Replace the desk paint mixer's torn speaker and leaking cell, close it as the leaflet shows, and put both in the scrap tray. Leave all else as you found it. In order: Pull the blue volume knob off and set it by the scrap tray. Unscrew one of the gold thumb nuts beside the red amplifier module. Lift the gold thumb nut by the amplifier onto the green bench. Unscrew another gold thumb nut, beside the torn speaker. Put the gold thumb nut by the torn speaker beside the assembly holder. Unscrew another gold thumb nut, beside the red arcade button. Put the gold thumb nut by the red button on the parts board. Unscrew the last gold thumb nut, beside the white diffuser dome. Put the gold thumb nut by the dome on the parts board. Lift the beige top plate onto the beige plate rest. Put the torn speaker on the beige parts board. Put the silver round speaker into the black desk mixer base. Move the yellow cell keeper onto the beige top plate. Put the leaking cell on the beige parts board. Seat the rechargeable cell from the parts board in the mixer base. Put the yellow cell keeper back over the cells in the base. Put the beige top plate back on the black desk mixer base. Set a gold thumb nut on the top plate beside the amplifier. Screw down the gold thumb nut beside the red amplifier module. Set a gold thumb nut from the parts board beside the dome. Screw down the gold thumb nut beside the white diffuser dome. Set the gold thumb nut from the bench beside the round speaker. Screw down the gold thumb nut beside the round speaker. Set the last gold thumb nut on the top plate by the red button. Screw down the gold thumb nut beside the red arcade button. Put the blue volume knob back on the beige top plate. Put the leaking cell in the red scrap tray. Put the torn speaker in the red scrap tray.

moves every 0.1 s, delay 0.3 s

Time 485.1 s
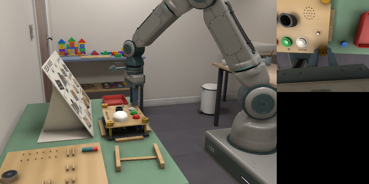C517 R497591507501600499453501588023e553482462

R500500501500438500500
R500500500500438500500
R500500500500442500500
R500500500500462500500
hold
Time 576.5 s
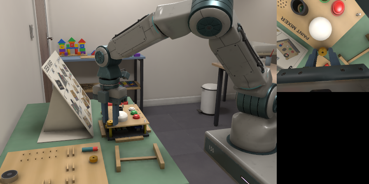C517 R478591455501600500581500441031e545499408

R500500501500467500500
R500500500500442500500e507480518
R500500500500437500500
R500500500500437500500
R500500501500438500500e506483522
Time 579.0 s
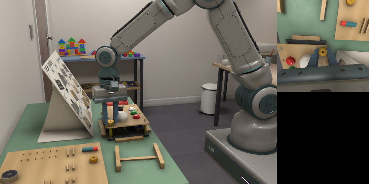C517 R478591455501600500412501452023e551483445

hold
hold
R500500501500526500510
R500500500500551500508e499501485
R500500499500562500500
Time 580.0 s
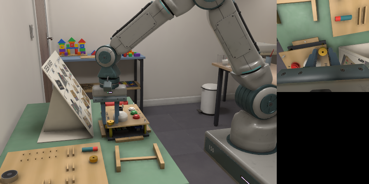C517 R478591455501600500400501496031e551483443

R500500500500562500500
R500500500500563500500
R500501500500563500500e498506480
R500500499500562500500
R500500499500562500500
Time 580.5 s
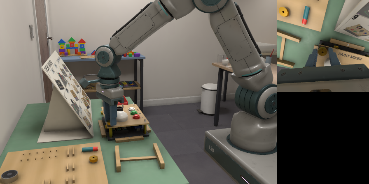C517 R478591455501600500453500588031e550485435

R500500500500563500500
R500500501500563501500e496510477
R500500500500562501500
R501500499500562500500
R500500500500562500500
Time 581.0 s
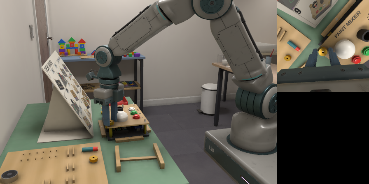C517 R478591455501600500559499581031e548488425

R500500500500562500500e494516476
R500500500499562500500
R500501500500563500500
R500500501500563500500e493521477
R500500499500562500500
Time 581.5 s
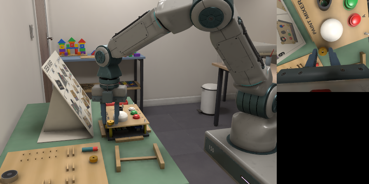C517 R479591455501600500598499482031e546495413

R500500499500554501469
R500500501500513500500
R501501500500467500500e503489510
R501500500500442500500
R501501500500437499500
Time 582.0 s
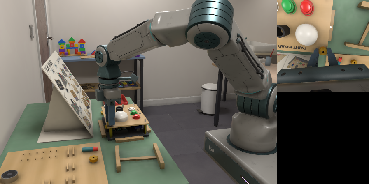C517 R478591455500600500536500407023e543505402

R501500500500436499500
R501500501500437499500e506483523
R500500501500437500500
R500501501500437500500
R500500501500438500500e504488522
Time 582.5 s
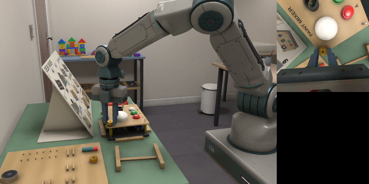C517 R478591455500600500596500471023e546496411

R500500501500438500500
R499501501500438500500
R499501501500437500500
R499501500501437500500
R499501500501438500500
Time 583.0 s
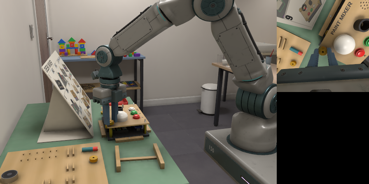C517 R479591455500600500559500581023e549489422

R499501500501438500500e502496515
R499501500500437500500
R499501500500437500500
R499501500500438500500
R499501499500438500500
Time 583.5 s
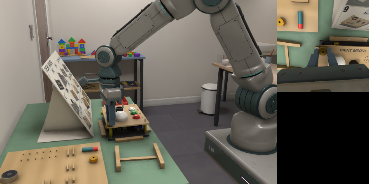C517 R479591455501600500453501588023e550485433

R499501499500437500500
R500501499500437500500e501498511
R500501499500437500500
R500501499500438500500
R500501499500442500500
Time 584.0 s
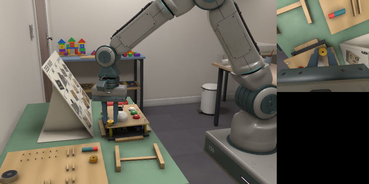C517 R479591455501600500400501495023e551483442

R500501499500462500500
hold
R501501500
hold
R501501500500504500510
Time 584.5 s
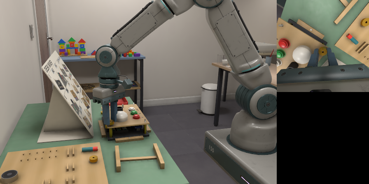C517 R478590455501600500441500419023e551483448

R501501500500525500508
R500500500500547500500
R500500499500559500500
R500500500500561500500e498502483
R500500500500561500500
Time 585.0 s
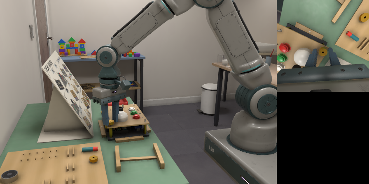C517 R479591455500600500425500434031e551483448

R499499500500561500500
R500500500500561500500
R500500500500561500500
R500500500500561500500e498504482
R500500500500561500500
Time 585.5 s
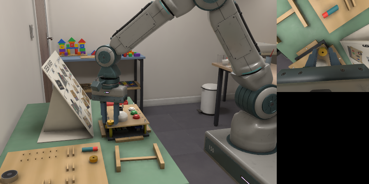C517 R478591455501600500407501536031e551484440

R500500500500561500500
R500500500500561501500
R500500500500561501500e497507480
R501501500499561500500
R500500500499561500500
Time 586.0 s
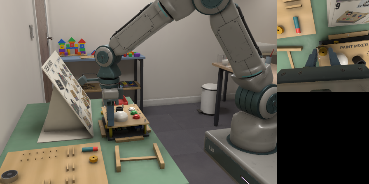C517 R478591455501600500490500599031e550486432

R500500501500561500500e495511478
R500500500500561500500
R500500499500561500500
R500500500500561500500e495515477
R500500500500561500500
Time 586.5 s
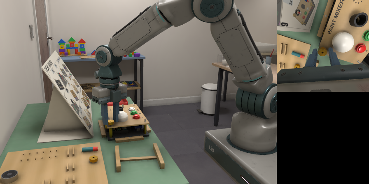C517 R479591455500600500584500554031e548490421

R500501500500561500500
R500500501500553500469e494516480
R500500500500512500500
R500500500500468500500
R500500500499444500500
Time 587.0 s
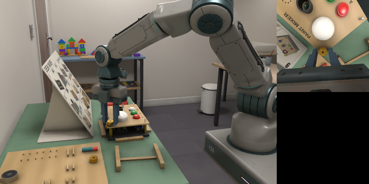C517 R479591455501600500587499450031e545497410

R500500500500438500500e506484522
R500500500500438500500
R500500500500438500500
R500500500500439500500
R500500500500439500500e504490520
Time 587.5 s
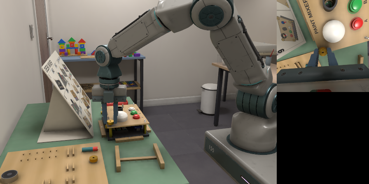C517 R478591455500600500599500513023e547494414

R501500500500439500500
R501500500500439499500
R501500500500439499500
R501500500500439500500
R501500501500439500500
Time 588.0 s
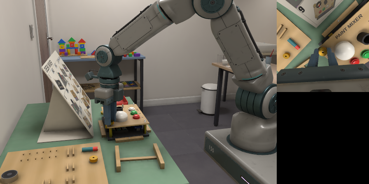C517 R478590455500600500543500590023e549488425

R501500501501439500500e502496514
R501500501501439500500
R500501501501439500500
R500501501501439500500
R500500501501439500500
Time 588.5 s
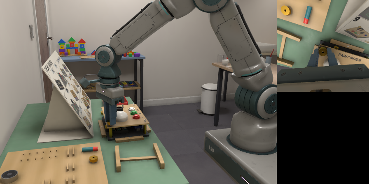C517 R478590455500600499431501572023e550484436

R500500501500439500500
R500500501500439500500
R500498501500439500500e502498511
R500497501500443500500
R500498501500463500500
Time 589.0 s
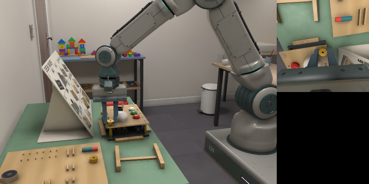C517 R479590455501600500404501472023e551483444

hold
hold
hold
R500491497501519500500
R499483491500538500500
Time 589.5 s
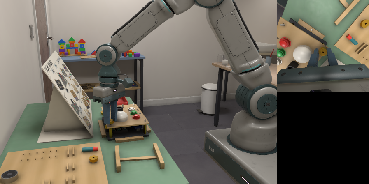C517 R479590455501600499442500419023e552482448

R497486471500548500500
R495496453500550500500
R493506440500553500500
R493511435500557500500e493510460
R493516434499559500500e492514456
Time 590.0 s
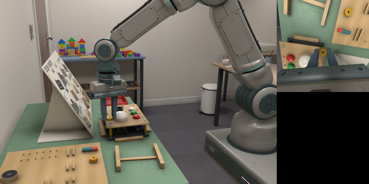C517 R478585448501600500409500459023e553481444

R493519434499559500500
R494522440499556500500
R495524448500552500500
R497525465500544500500
R498523482499534501500
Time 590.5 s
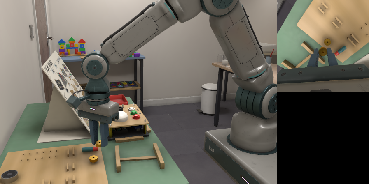C517 R475592414501600500418501557023e550487424

R499517496499520501500
R500510499
hold
R500501501500500500514
hold
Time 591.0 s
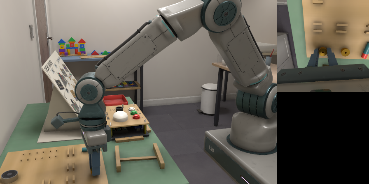C517 R474603402500600500464500593023e547496410

hold
hold
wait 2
R501490501
R501479505500501500500
R503472520
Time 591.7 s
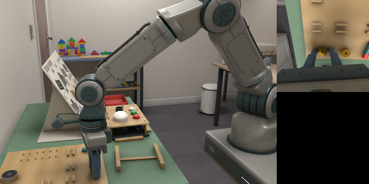C517 R474604402500600500464500593037e547496410

R505472538500502500506e512484518
R507474553500503499500e511482523
R509477561500503499500e510483527
R509480566500502500500e509484529
R509483567500502500500
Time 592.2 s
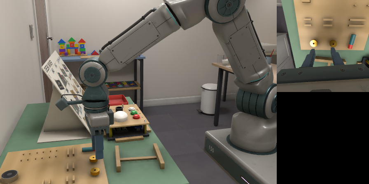C517 R475593412500600500466500594043e551491415

R509484567501503500500
R509487568501503499500
R510489568500503500500
R509492568500503500500
R509496566501503500500
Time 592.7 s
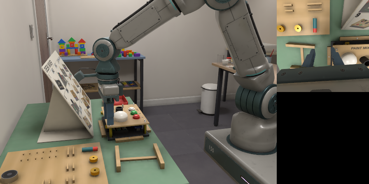C517 R479583446500600500471500596043e555483429

R508503561
R506512543500502500500
R504520524e486508505
R502524509
R500522502
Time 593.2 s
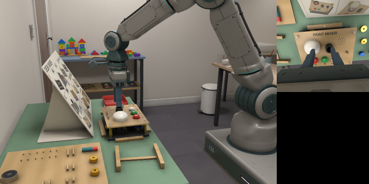C517 R483581477500600500475500597043e553482442

R500514500
hold
R500500500
hold
R500500500500500500493
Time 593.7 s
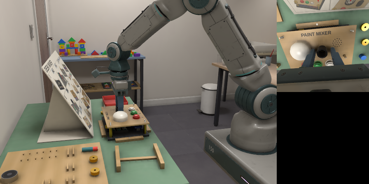C517 R484591483500600499476501597043e547486444

R500500499
R499500498500499500500
hold
hold
R500500500500500500464
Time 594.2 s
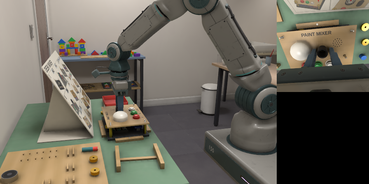C517 R484591483500600499476501597036e547486444

hold
hold
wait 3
R500486500
R501472498
R503465489500501500500
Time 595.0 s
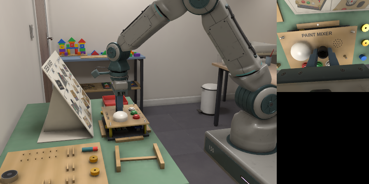C517 R484591483500600499475501597027e547486444

R506469476
R508477461500502500500
R511485451499503500500
R511492446
R511496445499502499500
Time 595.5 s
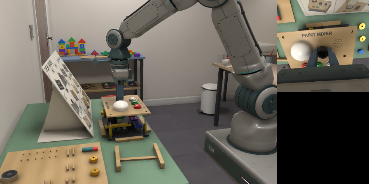C517 R485578476500600500476500597027e555481442

R512500445500503499500
R512503445500503500500
R511508445499502500500
R511513447499502500500e506500484
R510521450500502500500
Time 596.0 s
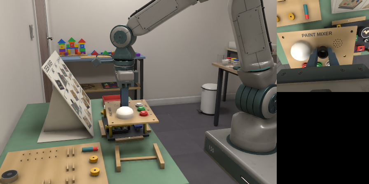C517 R492575449500600500481500598027e568476437

R510529455500502500500
R507533469499502500500
R504534483499502500500
R501529493
R501522497
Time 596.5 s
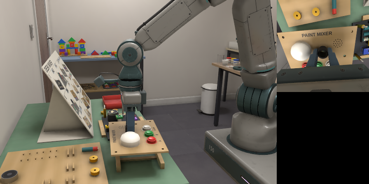C517 R497586423500600500485500599027e570476429

R500513500
R500507500
R500503500
R500501500500500500516
hold
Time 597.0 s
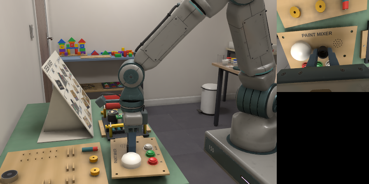C517 R498598420500600499486501599027e564480423

hold
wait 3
R500487501
R500474503
R497468516500502500500
R491472531500505499500
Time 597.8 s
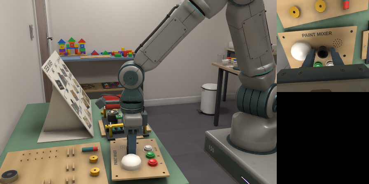C517 R498599420500600499486501599043e564481423

R486479547500507499500
R484485556500507500507
R484489561500508500500e486504511
R483492562500508500500
R483495562501508500500
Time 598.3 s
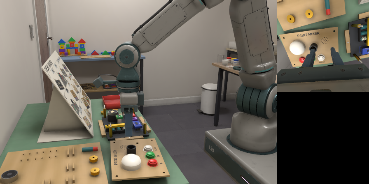C517 R494585432500600499492501600043e567477430

R483497563501508500500
R483499563500508500500
R483502562500508500500
R484506559501507500500
R485510552501507500500
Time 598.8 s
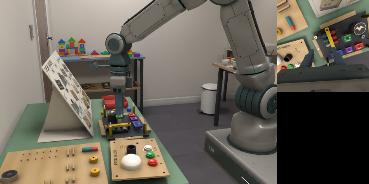C517 R485581463500600499506501600050e557480436

R490515535500505500500
R495518519500503500500e483513506
R498513506e491507500
R499505501e497502498
hold
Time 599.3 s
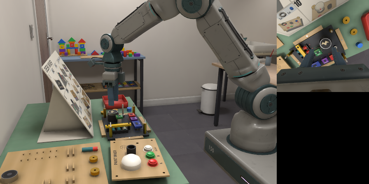C517 R477585491501600499519501598050e542489446

hold
R500507499
R500514500
R499517500
R500515500
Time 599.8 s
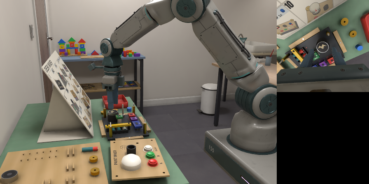C517 R477589492501600499520501598050e540491446

R500508500
R500503500
R500500500
R500500500500500501460
R500500500500500501460
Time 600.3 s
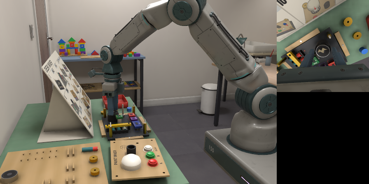C517 R477595492501600499520501598050e537493446

R500500500500500500460
hold
hold
R500499500500500500490
R500499500500500500490
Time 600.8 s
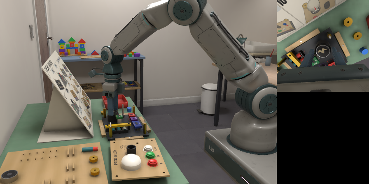C517 R477596492500600499520501598050e537493446

R500500500500500500490
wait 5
R500487500
R500474498
R496468488500498500500
R489472476500496500500
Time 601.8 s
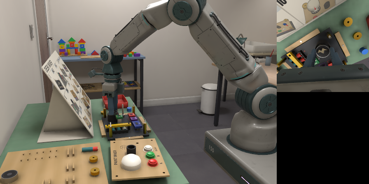C517 R477595492500600499520501598038e537493446

R481480460500494500500
R477487449500492500500
R474494443500491500500
R473498442500492500500e494509476
R474501442500492500500e492512475
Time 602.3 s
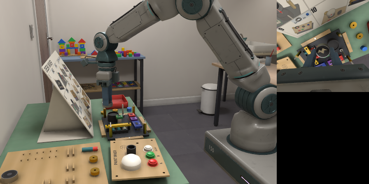C517 R471582480500600499513501599038e542489442

R474502442500492500500
R474504442500492500500
R474506443499491500500
R474509442499491501500
R474511443500492501500
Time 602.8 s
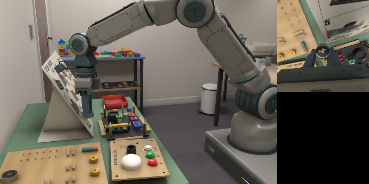C517 R458582450501600500498500600038e539494430

R475515444500492500500
R476519446500492500500
R479525454499492501500
R483529463499493501500
R490529479
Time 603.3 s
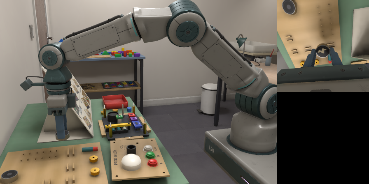C517 R445588420501600500483500599038e531505420

R496525492500498500500
R500516499
R500509500
Re501502496
R500501501500500500514
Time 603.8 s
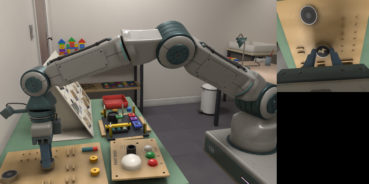C517 R440601407501600500475501597038e524518415

hold
hold
hold
hold
hold
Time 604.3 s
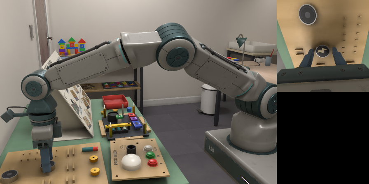C517 R440603407500600499475501597052e524519414

R499492499500500501500
R496485497500502502500
R486484490500508505500
R475490483500514507500
R465495476500517509500
R462497474499519511500
R467499478499516510500
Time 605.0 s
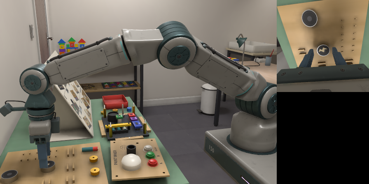C517 R437598406497600500480500598052e524519414

R476500484499512508500
R486501492499507504500
hold
hold
hold
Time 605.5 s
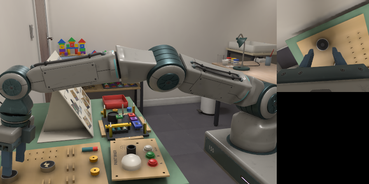C517 R421597395482598502508499600052e518534412

hold
hold
R499506503500505501500
R498512505500510501500
R498515504500508500500
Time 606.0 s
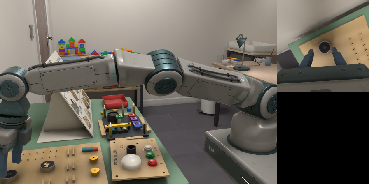C517 R420597394481598502510500599052e517536412

R497513502
R498507501
R500503500
hold
hold
